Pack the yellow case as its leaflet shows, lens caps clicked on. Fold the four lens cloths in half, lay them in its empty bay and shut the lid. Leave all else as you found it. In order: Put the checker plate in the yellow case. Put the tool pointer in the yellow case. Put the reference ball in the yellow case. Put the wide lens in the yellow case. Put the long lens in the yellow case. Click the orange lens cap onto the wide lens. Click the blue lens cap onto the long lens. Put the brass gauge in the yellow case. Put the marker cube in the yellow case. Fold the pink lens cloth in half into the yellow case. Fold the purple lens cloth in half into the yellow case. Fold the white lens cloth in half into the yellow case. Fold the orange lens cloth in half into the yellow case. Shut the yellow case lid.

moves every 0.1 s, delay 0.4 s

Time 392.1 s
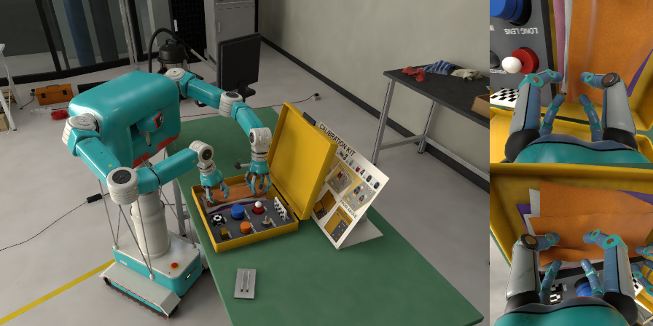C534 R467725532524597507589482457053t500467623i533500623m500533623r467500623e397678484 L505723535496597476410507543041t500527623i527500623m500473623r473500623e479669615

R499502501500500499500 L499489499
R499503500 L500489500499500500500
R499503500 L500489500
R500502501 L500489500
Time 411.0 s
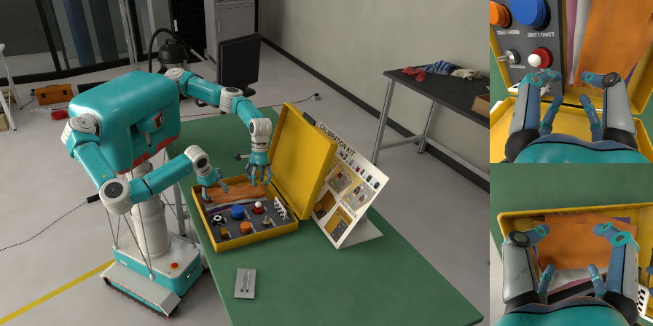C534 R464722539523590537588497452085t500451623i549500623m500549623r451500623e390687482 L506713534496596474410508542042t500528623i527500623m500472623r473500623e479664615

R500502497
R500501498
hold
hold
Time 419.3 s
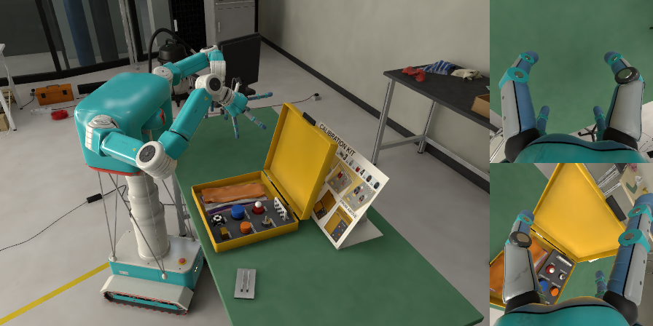C534 R504647541570567526535500406126t500428623i595500609m500572623r407500612e427653482 L463695646498599488416492447119t500566623i566500623m500434623r434500623e451650723

R535494501501501497500t500507501i499500500m500489502r501500500
R535494500501501497500t500501500i502500498m500501500r498500498
R534495500501500497500t500505501i501500499m500494501r498500499
R530496500500500497500t500498498i504500496m500504497r496500496
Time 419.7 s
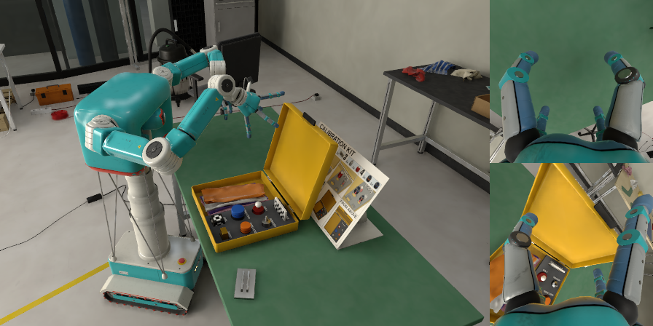C534 R513645541571565527535500406121t500432624i594500610m500567625r405500610e431652488 L463695646498599488416492447119t500566623i566500623m500434623r434500623e450650723

R525495500500500497500t500501500i503500497m500499500r497500497
R518495501t500508501i501500499m500489501r502500501
R512496501501500498500t500499500i502500498m500502499r498500499
R506498500t500497499i502500498m500504498
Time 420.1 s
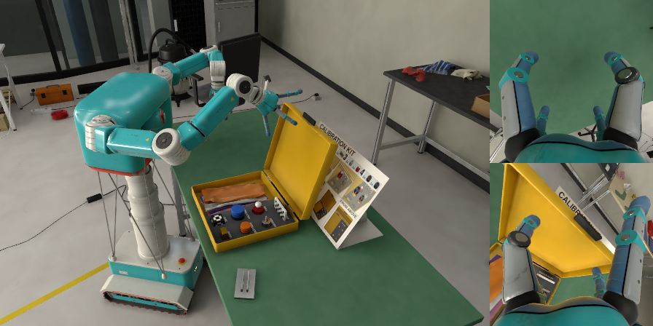C534 R531643541574561528535501406114t500436625i592500612m500563626r407500612e437649498 L463695646498599488416492446119t500566623i566500623m500434623r434500623e450650723

R502498500i502500498
hold
Ri503500497
Rm500500499
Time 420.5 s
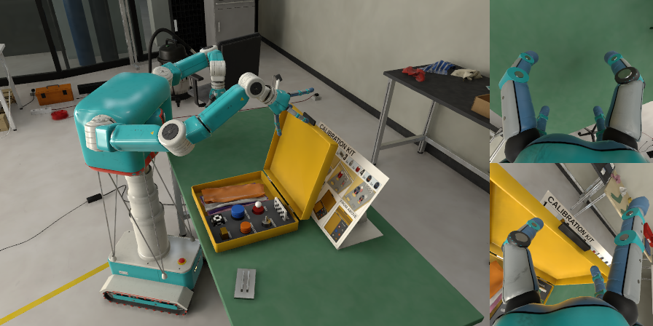C534 R540642541576559528535500406104t500441625i591500613m500558626r406500610e440647506 L463695646498599488416492447119t500566623i566500623m500434623r434500623e450650723

R501500500m500499500
R503501500t500501500i506500494
R503501501t500504500i506500495m500496501
R503501501t500508501i504500496m500489502r503500503
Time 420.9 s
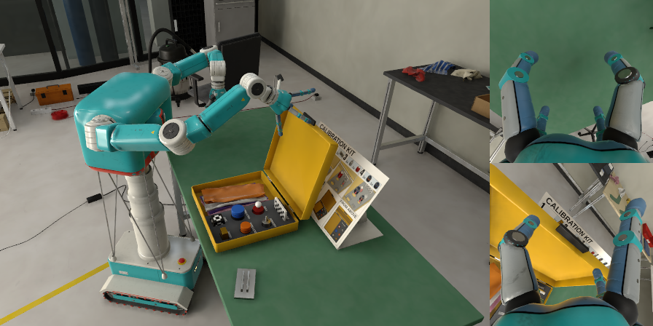C534 R541642541576559528535500406116t500436624i590500614m500565623r403500608e440646506 L463695646498599488416492447119t500566623i566500623m500434623r434500623e450650723

R504501500t500502501i504500496m500496501r501500500
R504501501t500506501i502500499m500490501r502500502
R504501501t500498499i504500496m500503499r499500499
R504501501t500499499i504500497m500500499r498500498
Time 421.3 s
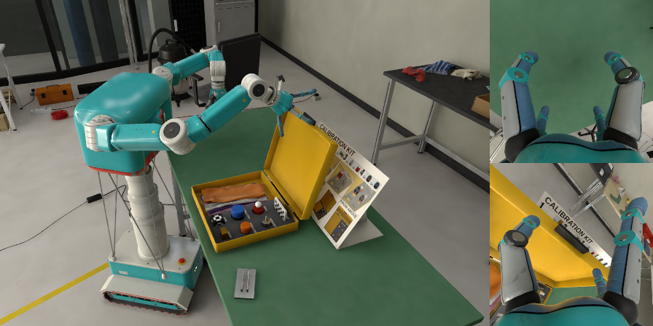C534 R542643541576559528535500406115t500436623i591500613m500564623r403500608e440646507 L463695646498599488416492447119t500566623i566500623m500434623r434500623e450650723

R504501501t500497499m500506499
R504501501m500504499r497500498
R504501500r497500497
R503501500t500503500r498500498
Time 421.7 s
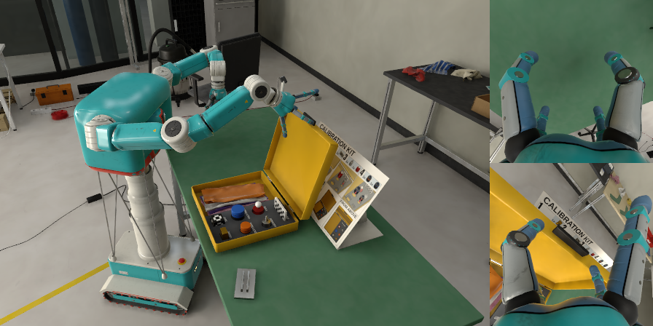C534 R544644541576559528535500406099t500442624i593500611m500555625r406500611e441646510 L463695646498599488416492446119t500566623i566500623m500434623r434500623e450650723

R503501501t500507500i499500501m500494501r501500500
R504501501t500502500i500500499m500498500r499500500
R504501501t500503500i499500501m500494501r500500501
R504501501t500497500i501500499m500501500r499500499
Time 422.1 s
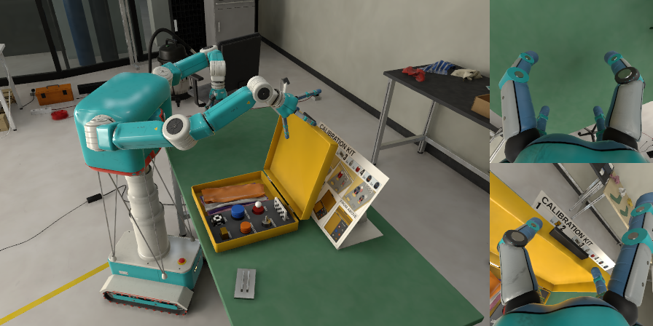C534 R546646541576559529535500406107t500440623i596500609m500560623r405500609e442645513 L463695646498599488416492446119t500566623i566500623m500434623r434500623e450650723

R503502501t500503500i500500501m500494500r501500501
R503502502t500499500i500500499m500499500r501500500
R503502501t500509500i498500502m500488500r500500499
R503501502t500501500i500500499m500500499r497500498
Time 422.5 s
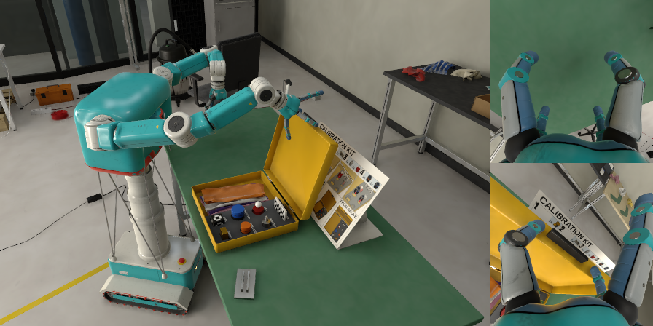C534 R548647542576559529535500406100t500444623i595500609m500557624r404500609e442644515 L463695646498599488416492446119t500566623i566500623m500434623r434500623e450650723

R502501502t500506500i501500499m500492500r498500498
R501500501t500497499i503500497m500505499r497500497
Rr498500498
Rt500497500
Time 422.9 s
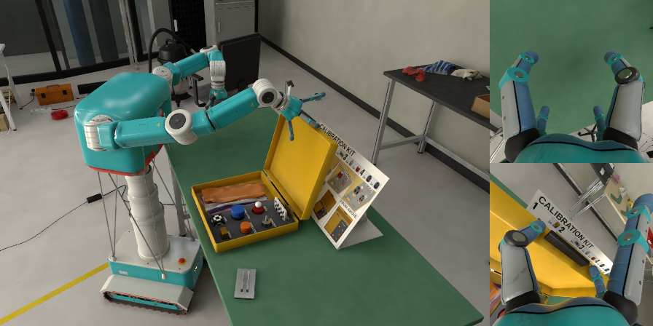C534 R550648542576559529535500406094t500446624i594500610m500553624r407500612e443644519 L463695646498599488416492446119t500566623i566500623m500434623r434500623e450650724

hold
R499498500t500502500i503500498m500499500
Rt500506500i502500498m500495500
R498497500t500509500i499500500m500489500r504500503
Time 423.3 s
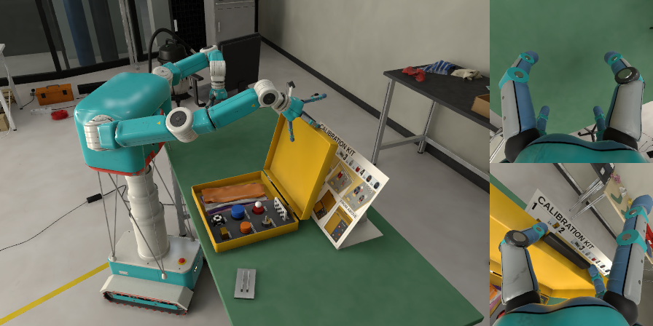C534 R551649543576559529535500406089t500448623i594500611m500550624r405500610e443643521 L463695646498599488416492446119t500566623i566500623m500434623r434500623e450650724

R497497501t500502500i501500499m500496500r499500500
Rt500505500i499500501m500492500r502500502
Rt500509499i496500503m500488499r504500503
Rt500513499i495500504m500483498r505500504
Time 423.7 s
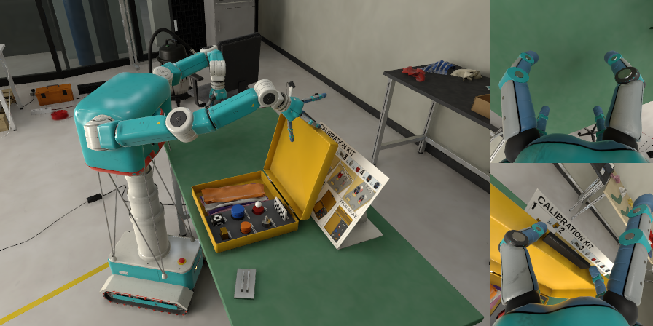C534 R551649543576559529535500406093t500447623i595500610m500553623r404500609e443643521 L463695646498599488416492446119t500566623i566500623m500434623r434500623e450650724

Rt500515498i495500504m500483497r505500504
Rt500516498i495500504m500482497r505500504
Ri494500504r506500504
Ri494500504r506500504
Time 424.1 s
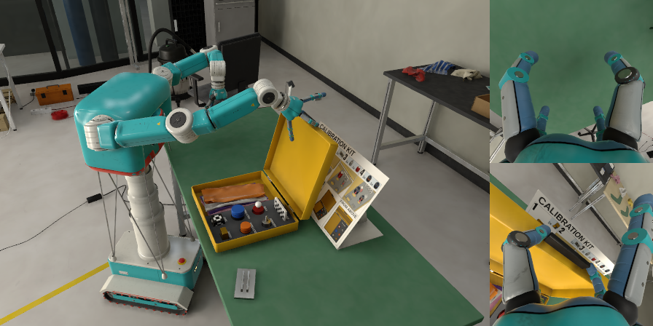C534 R551649543576559529535500406079t500452623i595500610m500545623r405500610e443643520 L463695646498599488416492446119t500566623i566500623m500434623r434500623e450650723

Ri494500504r506500504
Ri494500503r506500503
Ri494500503r505500503
R499498499
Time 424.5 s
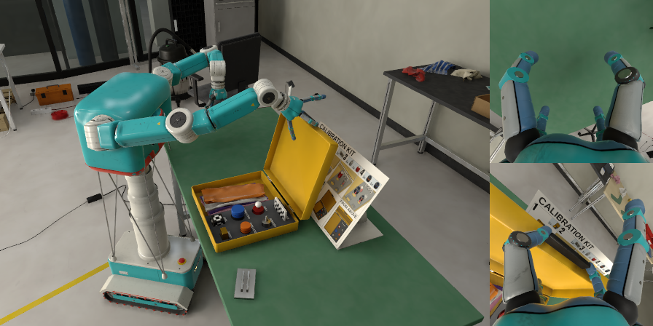C534 R551649543576559529535500406075t500454623i588500615m500543623r413500616e443643520 L463695646498599488416492446119t500566623i566500623m500434623r434500623e450650723

R496497498i495500502r504500502
R491496496
R486494494
R482494493499500501500
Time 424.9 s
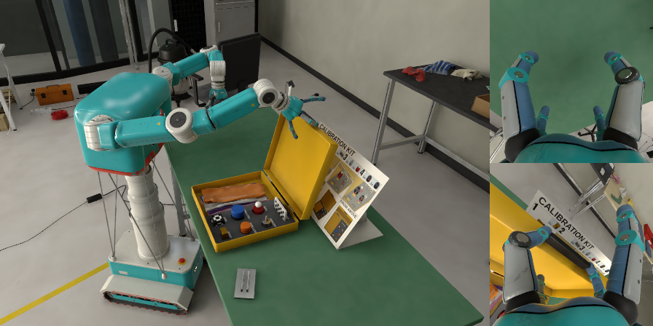C534 R551649543576559529535500406075t500454623i580500620m500543623r420500620e443643520 L463695646498599488416492446119t500566623i566500623m500434623r434500623e450650723

R478493491e491506469
R475493490500500501500
R473494489500500501500
R472496490
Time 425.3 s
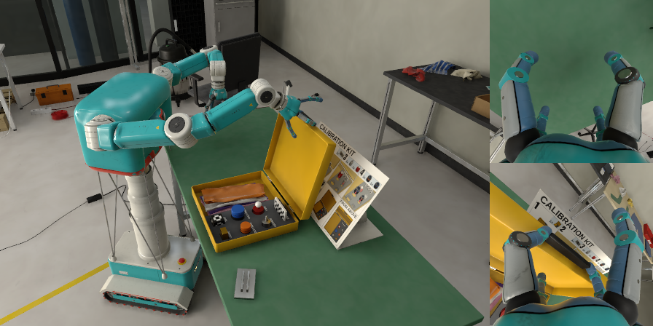C534 R548648542576559529535500406075t500455623i576500621m500543623r423500621e442646514 L463695646498599488416492446119t500566623i566500623m500434623r434500623e450650724

R472497490500500501500
R472498490
R472499490499500502500
R473500490
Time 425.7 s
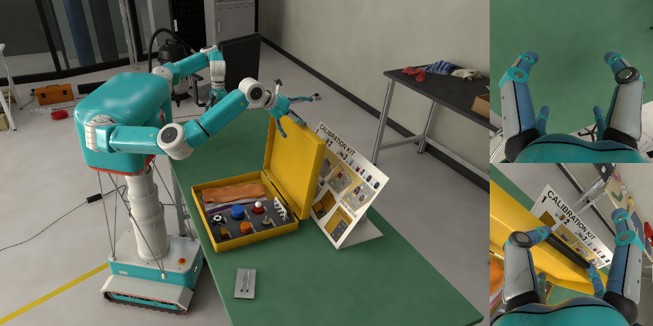C534 R538645538575560528535500406075t500454623i575500621m500542623r423500622e438649501 L463695646498599488416492446119t500566623i566500623m500434623r434500623e450650724

R473502490
R474503490500499501500
R477503492
R482503494
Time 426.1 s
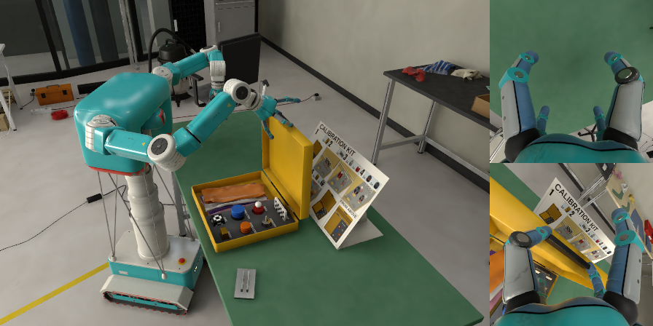C534 R526645534575561527534500406075t500455623i575500621m500543623r423500622e433652490 L463695646498599488416492446119t500566623i566500623m500434623r434500623e450650724

R487503495500500501500t500509498r501500500
R491502496m500495499
R496501498499500501500t500507499m500493499
Rt500511498m500489497
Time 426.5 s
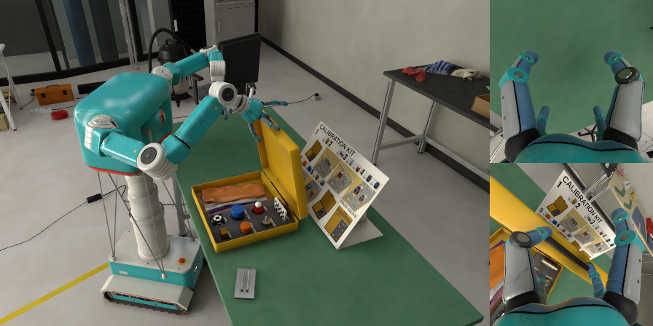C534 R515646530574561527535500406063t500460623i575500621m500537622r423500622e427655482 L463695646498599488416492446119t500566623i566500623m500434623r434500623e450650724

hold
Rt500509499m500491498
Ri501500500
Rt500494503i506500497m500507503r494500497
